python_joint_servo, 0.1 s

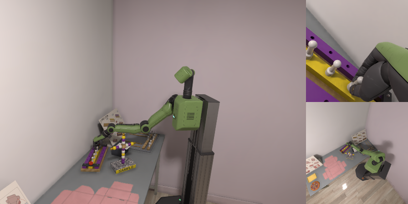R joints 42 5 51 -53 1, 716 -213 66, 6 -6 -100, 100 -6 6, 0, tips 15 38 124, 16 57 125, 7 45 63, -10 43 55. Torso joints 736. Base. Camera 566 1262 895, -20 -94 -26, -98 19 6
arm.servo_j([0.729, 0.079, 0.899, -0.927, 0.010])
arm.gripper.move(0.000)
arm.move_thumb(0.015, 0.038, 0.124)
arm.move_index(0.016, 0.057, 0.125)
arm.move_middle(0.007, 0.045, 0.063)
arm.move_ring(-0.010, 0.043, 0.055)
torso.move(0.736)
base.move(0.000, 0.000, 0.000)

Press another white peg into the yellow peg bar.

arm.servo_j([0.749, 0.077, 0.803, -0.870, 0.007])
arm.move_thumb(0.016, 0.048, 0.120)
arm.move_index(0.018, 0.046, 0.121)
arm.move_middle(0.006, 0.044, 0.063)
